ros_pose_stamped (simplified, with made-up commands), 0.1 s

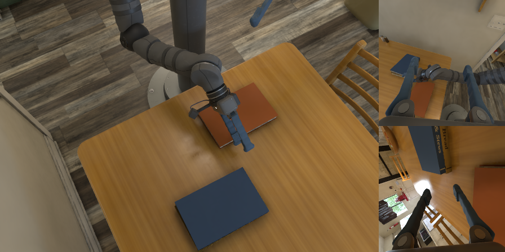R 666 13 847, 73 28 -62, -61 -14 -78, 62. L 429 26 1182, 40 -83 -40, -90 -43 0, 124. Camera 994 -210 1806, -40 7 -91, 24 97 -3
right_pose: {position: {x: 0.6664, y: 0.0131, z: 0.8473}, orientation: {x: -0.719, y: 0.541, z: -0.231, w: 0.369}}
right_gripper: {position: 0.0625}
left_pose: {position: {x: 0.4285, y: 0.0261, z: 1.1823}, orientation: {x: 0.707, y: -0.446, z: 0.465, w: 0.293}}
left_gripper: {position: 0.1240}

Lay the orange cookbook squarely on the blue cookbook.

right_pose: {position: {x: 0.6507, y: 0.0574, z: 0.8409}, orientation: {x: -0.757, y: 0.552, z: -0.158, w: 0.311}}
left_pose: {position: {x: 0.4284, y: 0.0262, z: 1.1822}, orientation: {x: 0.707, y: -0.446, z: 0.465, w: 0.293}}
